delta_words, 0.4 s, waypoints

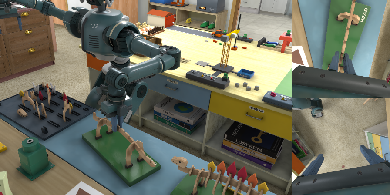R -802 465 1639, 1 100 1, -73 1 -68, 110. L -97 619 875, -2 100 2, 77 0 64, 15. Base. Camera 745, 1 49 87, 100 -3 0

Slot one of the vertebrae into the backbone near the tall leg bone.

R right 0 tipaway 0 L left 1 up 17 away 1 tipaway 0 B501500500
